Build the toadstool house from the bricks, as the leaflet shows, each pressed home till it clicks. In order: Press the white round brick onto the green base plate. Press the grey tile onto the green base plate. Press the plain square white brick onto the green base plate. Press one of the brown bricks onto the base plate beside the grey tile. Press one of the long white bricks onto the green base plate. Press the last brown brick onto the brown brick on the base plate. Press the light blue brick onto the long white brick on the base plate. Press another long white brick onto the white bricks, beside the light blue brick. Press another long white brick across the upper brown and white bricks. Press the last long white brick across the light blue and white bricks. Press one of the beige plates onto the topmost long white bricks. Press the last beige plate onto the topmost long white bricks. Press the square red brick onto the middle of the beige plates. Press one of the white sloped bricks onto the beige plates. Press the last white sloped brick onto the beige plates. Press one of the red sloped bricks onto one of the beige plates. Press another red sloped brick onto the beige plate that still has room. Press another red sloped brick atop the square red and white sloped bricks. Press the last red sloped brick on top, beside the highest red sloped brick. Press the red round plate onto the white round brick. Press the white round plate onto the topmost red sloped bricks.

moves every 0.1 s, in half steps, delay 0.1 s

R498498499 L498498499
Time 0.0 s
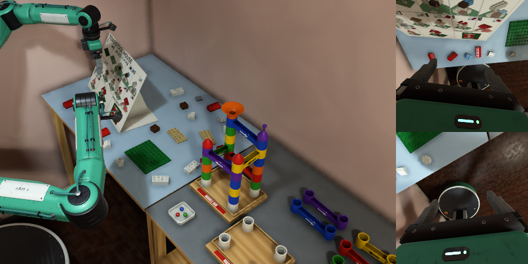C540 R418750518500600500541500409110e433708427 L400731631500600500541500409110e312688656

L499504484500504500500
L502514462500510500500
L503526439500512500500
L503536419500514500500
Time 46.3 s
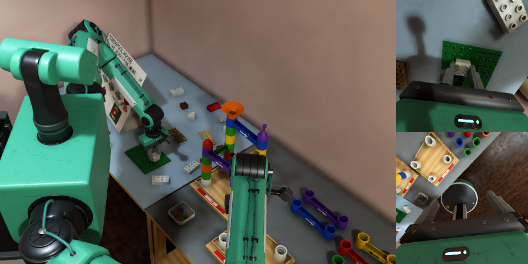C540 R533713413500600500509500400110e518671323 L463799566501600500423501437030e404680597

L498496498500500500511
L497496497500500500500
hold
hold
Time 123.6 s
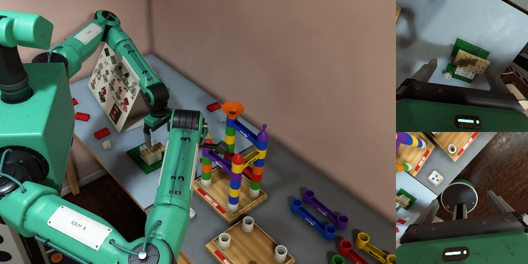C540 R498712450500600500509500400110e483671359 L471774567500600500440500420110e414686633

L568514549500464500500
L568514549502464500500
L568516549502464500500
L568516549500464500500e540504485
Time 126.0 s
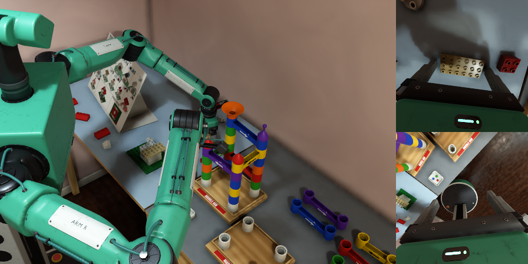C540 R498712451500600500509500400110e483671359 L518801601500600500533500406110e439700619

hold
hold
L498496498500500500474
hold
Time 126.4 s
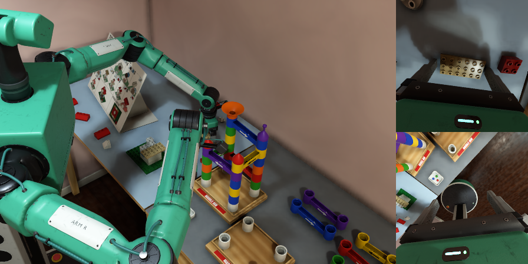C540 R498712451500600500509500400110e483671359 L518802601500600500533500406110e439700619

hold
hold
L500492498
L500464498
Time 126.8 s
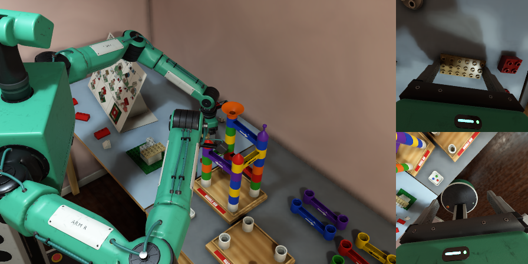C540 R498712451500600500509500400110e483671359 L518802601500600500533500406095e439700619

L496434499500502500500e494470511
L484432491500514500500e481462518
L469444480500528500500
L450458470500536500500
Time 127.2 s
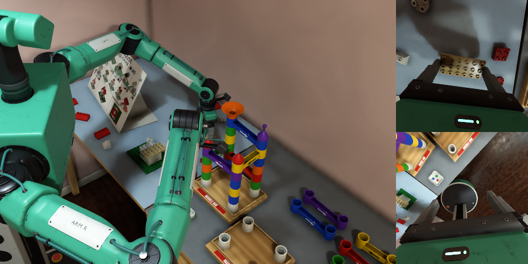C540 R498713451500600500509500400110e483671359 L516790599501600500526500404095e436694622

L435464465500538502500
L426470463500536502500
L424472463500536500500
L421476466498536500500
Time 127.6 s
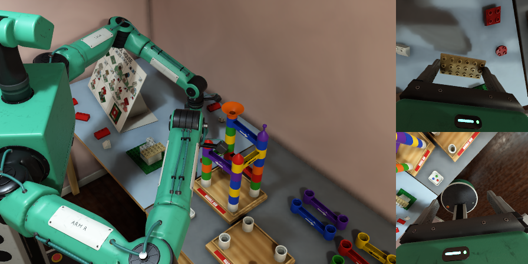C540 R498712451500600500509500400110e483671359 L502783592500600501499501400095e427690628

L420478470498536500500e451482519
L418480473500536502500
L418484471500536502500
L419490468500536500500
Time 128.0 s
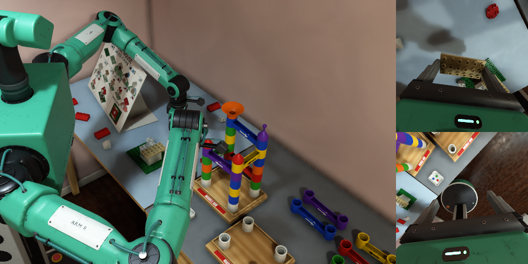C540 R498712451500600500509500400110e483671359 L485779586500600500471500404095e415687632

L421492464500536500500
L420496462500536502500
L422500460500536502500
L428504460500534500500
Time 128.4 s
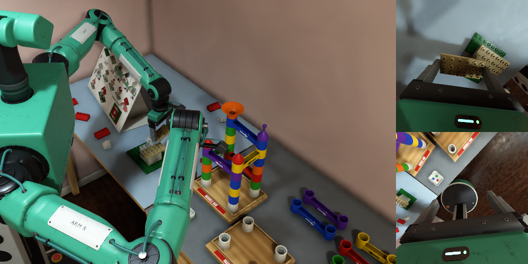C540 R498712451500600500509500400110e483671359 L468778578500600500446500416095e405686635

L437510465500534500500
L453516473498536500500
L469518482498534500500
L486512491500520500500
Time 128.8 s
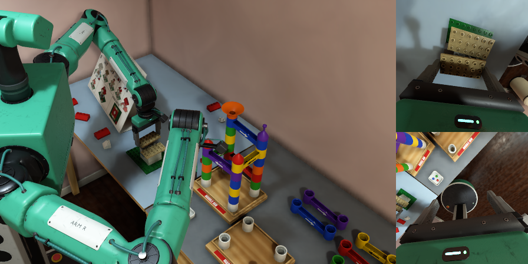C540 R498712451500600500509500400110e483671359 L456781572500600500426500433095e400687635

hold
hold
L498496498500500500500
hold
hold
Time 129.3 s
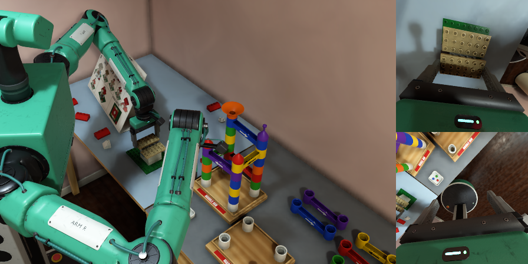C540 R498712451500600500509500400110e483671359 L455782571500600500422500437095e401687635

L500502500
L498506500
hold
L498504498
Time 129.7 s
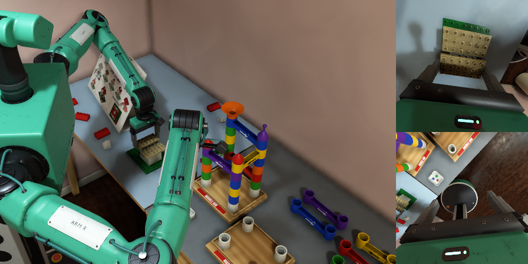C540 R498712451500600500509500400110e483671359 L455782571500600500422500437095e401687635

L500508498
L500510498e516500497
L501506496
L501502494
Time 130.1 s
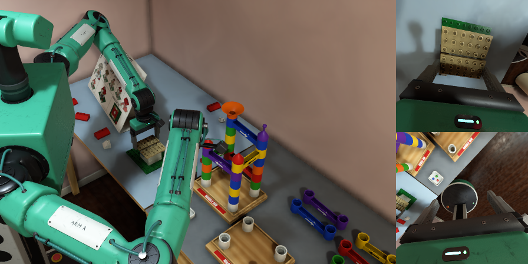C540 R498712451500600500509500400110e483671359 L455784571500600500422500437095e402688635

L501500496
L502500500
L500500498
L495500497
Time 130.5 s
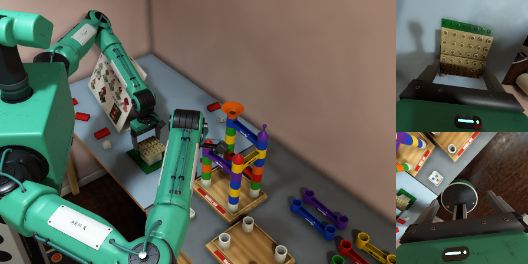C540 R498712451500600500509500400110e483671359 L456785571500600500422500437095e403688635

L496500499
L498502500
hold
L498506500
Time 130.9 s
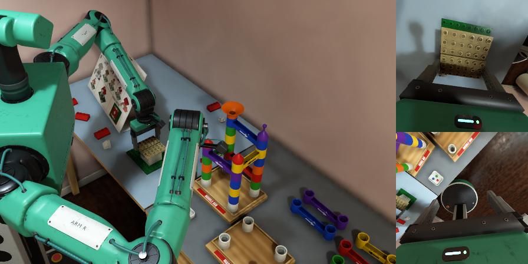C540 R498712450500600500509500400110e483671359 L456785571500600500422500438095e403688635

L496520501
L496536501
L496540501
hold
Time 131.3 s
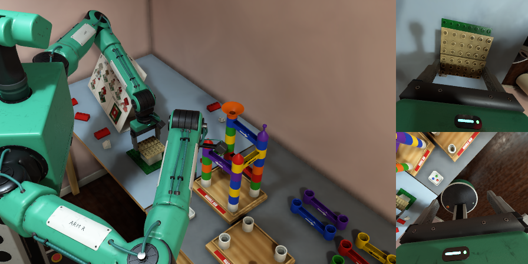C540 R498712450500600500509500400110e483671359 L456785571500600500422500437095e403688635

L496530501
hold
L496524501
L496508501
L496494501
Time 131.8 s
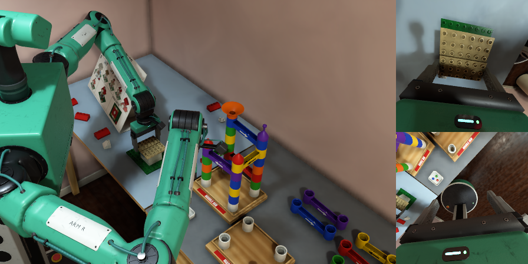C540 R498713450500600500509500400110e483671360 L456787571501600500422501437095e404689635

L496490501
L496492501
L496498499
L498502498
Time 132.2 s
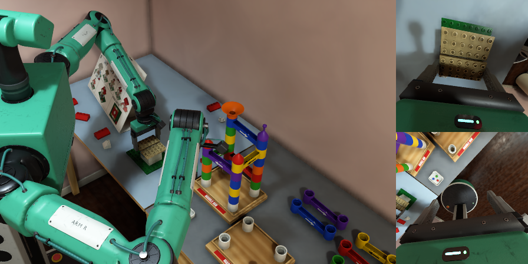C540 R498713451500600500509500400110e483671359 L456786571500600500422500437095e403688635

L503502497
L505502495
L499500494
L495500495
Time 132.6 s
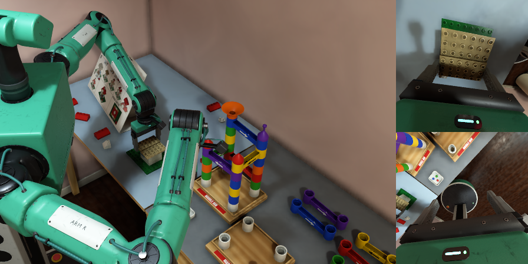C540 R498712451500600500509500400110e483671359 L456786571500600500422500437095e404689635

L498500498
L502500500
L500500500
L496502499
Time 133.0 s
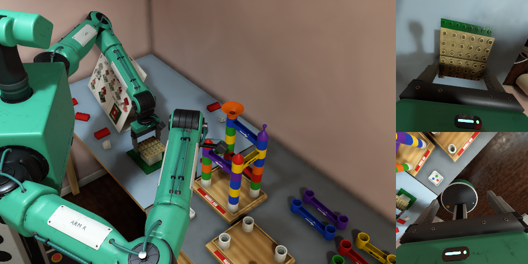C540 R498712451500600500509500400110e483671359 L456787570500600500422500437095e404689634

hold
L496506499
L498524500
L498542500
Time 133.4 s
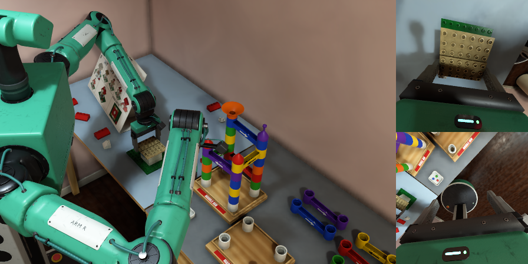C540 R498712450500600500509500400110e483671359 L456787570501600500422501437095e404689635

L496546501
L496540501
hold
hold
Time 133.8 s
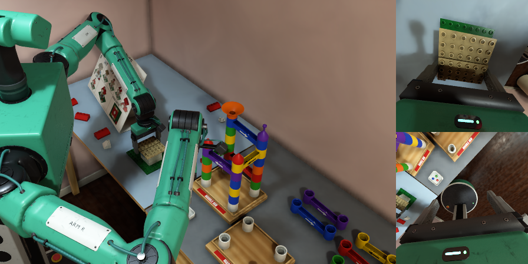C540 R498713450500600500509500400110e483671360 L456789570501600500422500437096e405690634

L496508501
L496494501
L497490503
L496492501
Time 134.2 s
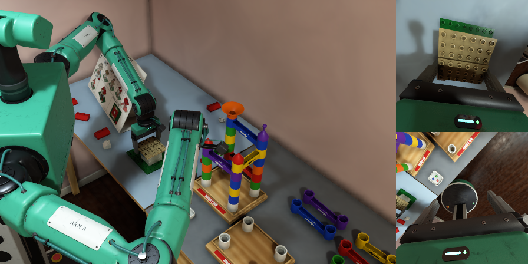C540 R498713450500600500509500400110e483671359 L456789570500600500422500437095e405690634

L496498499
L497502497
L501502494
L503502493
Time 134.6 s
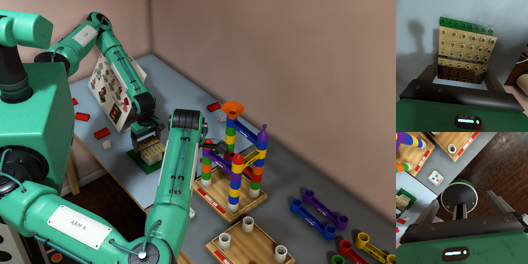C540 R498712451500600500509500400110e483671359 L456789571500600500422500437095e404689634

L503500497
L502500500
L498500498e510496498
L495500497
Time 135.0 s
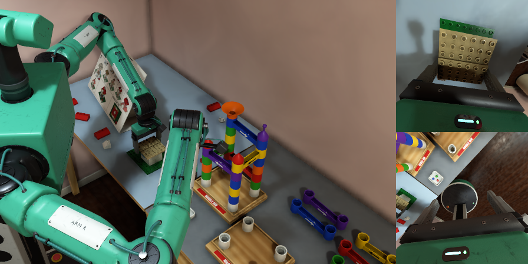C540 R498712451500600500509500400110e483671359 L456789570500600500422500437095e406690634

hold
L500500500
hold
L498500498
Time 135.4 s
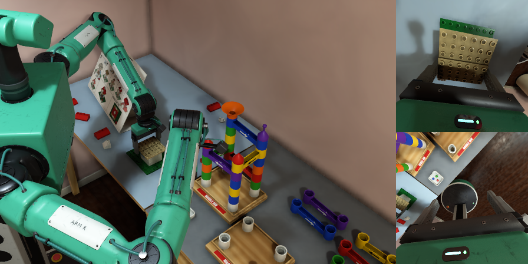C540 R498712451500600500509500400110e483671359 L456789570500600500422500437095e406689634

L496500499
L496498499500500500511
hold
hold
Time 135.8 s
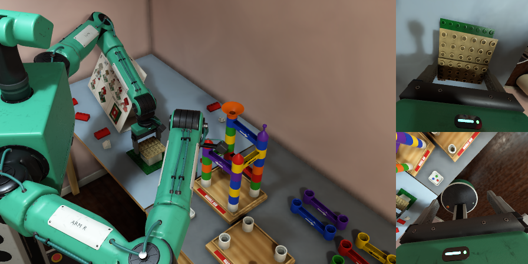C540 R498712451500600500509500400110e483671359 L456789570500600500422500437098e406689634

hold
L500492498
L500466498
L498444498
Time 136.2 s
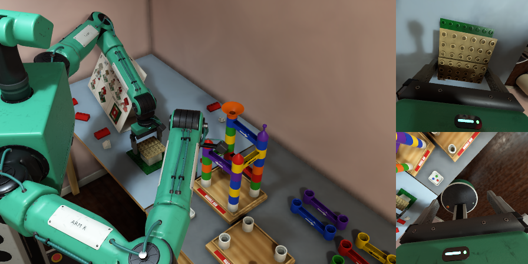C540 R498712451500600500509500400110e483671359 L456788570500600500422500437106e406689634

L498458498
hold
hold
L500500498500500500460
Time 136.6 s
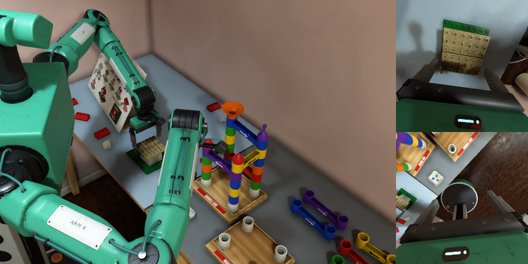C540 R498712451500600500509500400110e483671359 L456781570500600500422500437106e402687635

L498500498500500500460
L498498498500500500460
L498498498500500500466
hold
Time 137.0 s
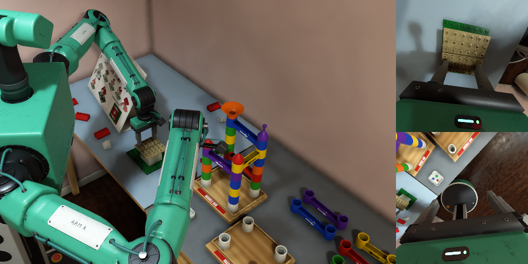C540 R498712451500600500509500400110e483671359 L456781570500600500422500437049e402687635

hold
hold
L500504498
L500512498
L498514498
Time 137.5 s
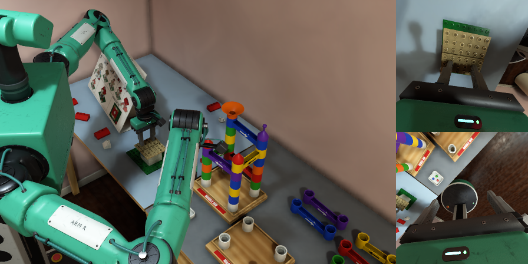C540 R498712451500600500509500400110e483671359 L456782570500600500422500437042e402687635

L498514500
L498522500
L498528498
L498534498
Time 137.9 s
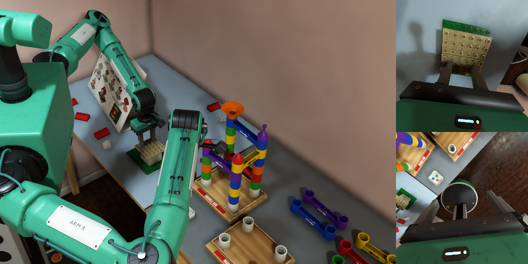C540 R498712450500600500509500400110e483671359 L456783570501600500422500437042e403688635

L498540500
L498542500
hold
L496542501500500500500
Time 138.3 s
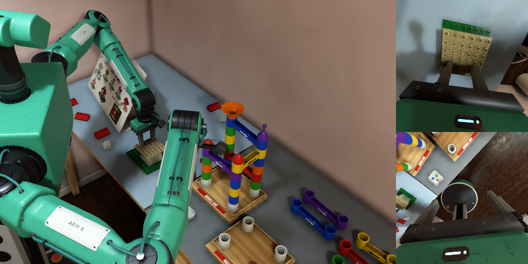C540 R498712450500600500509500400110e483671360 L456783570500600500422500437042e404688635

hold
hold
L498520500
L498500500
L498480498
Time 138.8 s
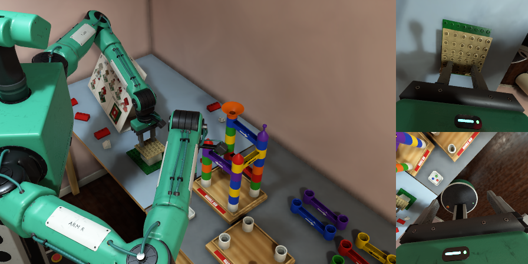C540 R498713450500600500509500400110e483671360 L456783570500600501422500437042e404688635

L500464500
L516460500500504500500
L540468504500508500506
L572484509500508500500e551494491
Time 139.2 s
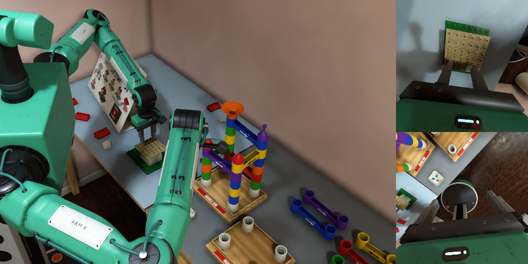C540 R498712451500600500509500400110e483671359 L457779571500600500422500438042e402687635

L595500514500508500500e569496487
L605508514500508500500
L603512514500508500500
L604514516500508498500
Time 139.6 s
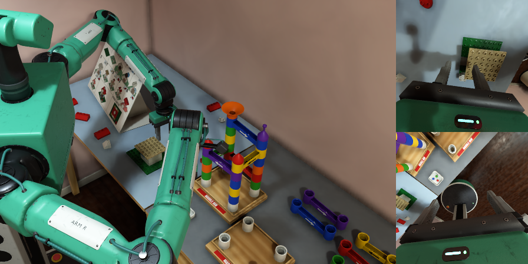C540 R498712451500600500509500400110e483671359 L474777573499600500418500443048e415686632

L604516518502508498500
L604516516502508498500e575510467
L605518514500508498500e576506463
L605518512500508498500
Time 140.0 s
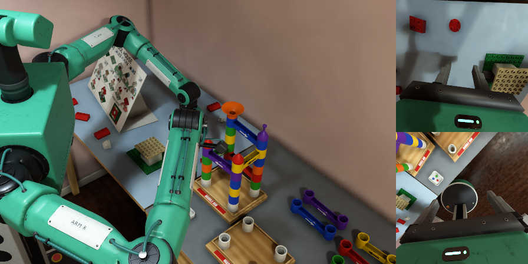C540 R498712451500600500509500400110e483671359 L500781577500600500414500449048e430689626

L605518510502508498500
L596522508502508500500
L585526506500508500500
L562528503500508498500
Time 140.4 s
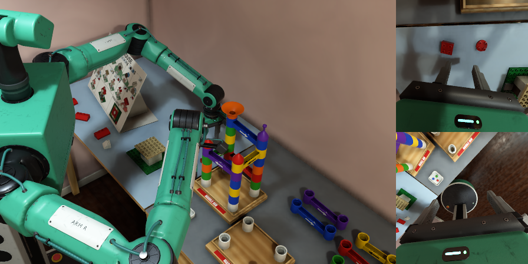C540 R498712451500600500509500400110e483671359 L520785580500600500412500453048e446692616

L537528502502508498500
L517516502
hold
hold
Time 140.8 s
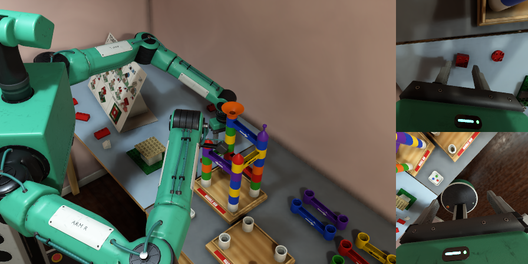C540 R498712451500600500509500400110e483671359 L533791581499600500409499459048e453697610

L498498498
L498502498
L497512497500502500500e507502492
L495524495500504500500
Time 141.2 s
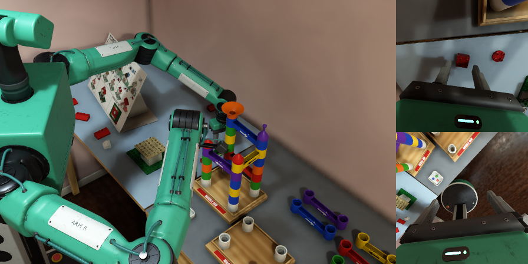C540 R498712450500600500509500400110e483671359 L533791581500600500409500459048e453697610

L497534497
L497538497
L498526498
L498510498
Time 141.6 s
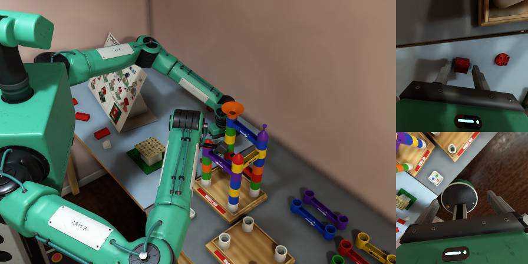C540 R498712450500600500509500400110e483671359 L533799580500600500408500460048e455700608

L498500500
hold
L498498500500500500472
hold
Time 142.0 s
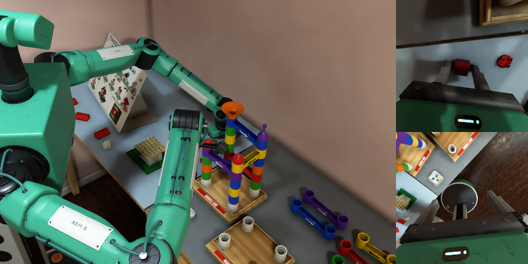C540 R498712451500600500509500400110e483671359 L532800580500600500408500460048e455701608

hold
hold
hold
L498498498
L498480498
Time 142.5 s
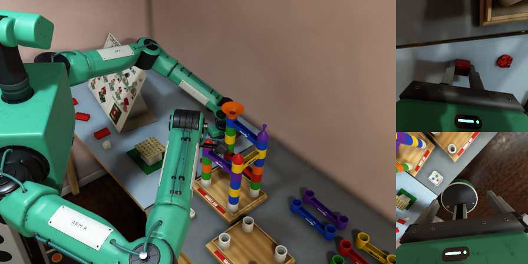C540 R498712451500600500509500400110e483671359 L532800580500600500408500460030e455701607

L498448498
L487430499500498500500e490462519
L465436497500494500500
L438452495500492500500
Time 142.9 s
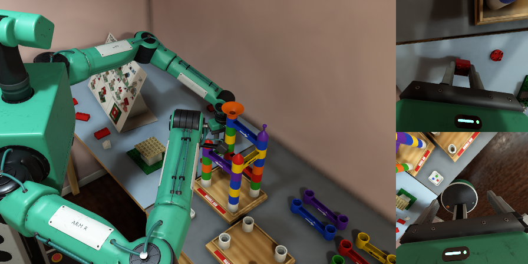C540 R498712451500600500509500400110e483671359 L531790580500600500409500459030e453696610

L415464494500492500500
L402472491500492500500
L399476487500490500500
L398476481500490502500e440482536
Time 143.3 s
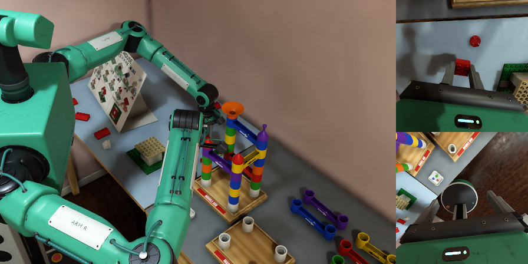C540 R498712451500600500509500400110e483671359 L512783579501600500412501453030e440691621

L401476477500492502500e445480530
L402478472500492502500
L401480468498492502500
L399486469498492502500
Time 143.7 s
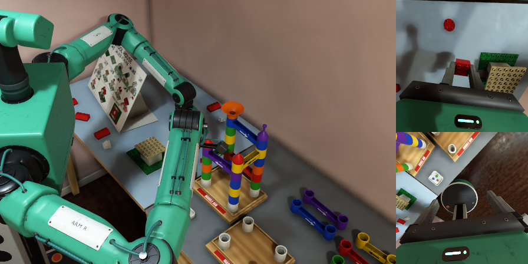C540 R498713451500600500509500400110e483671359 L494778574501600501415501448030e427687628

L398490473500490500500
L402496474500490500500
L409502477500492502500
L424510482500492502500e471498508
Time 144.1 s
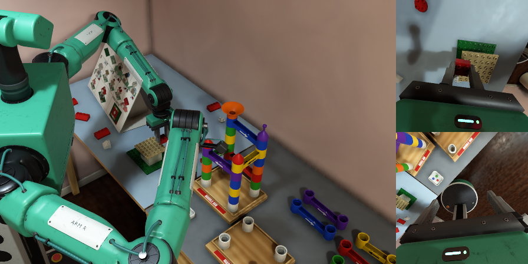C540 R498712451500600500509500400110e483671359 L470776568500600500419501442030e414687632

L446518487500492500500
L469516490500494500500
L487508495
hold
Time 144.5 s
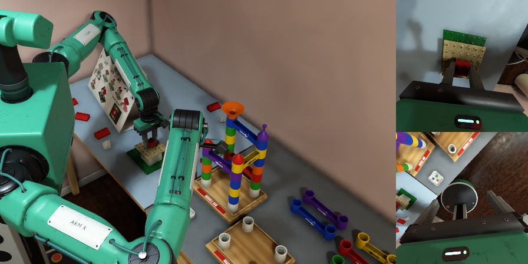C540 R498712451500600500509500400110e483671359 L460780565500600500422500437030e409688634

hold
L498504500
L498510502
L500508500
L501504496
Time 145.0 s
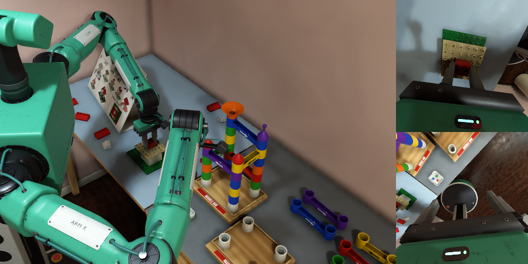C540 R498712451500600500509500400110e483671359 L460781566500600500422500438030e409688634

L500500498
L496498501
L498500498
L501500496
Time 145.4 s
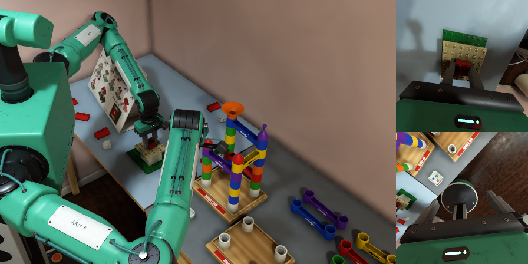C540 R498712451500600500509500400110e483671359 L460782566500600500422500438030e409688633

L499500494
L495500497
L498500500
L500500502
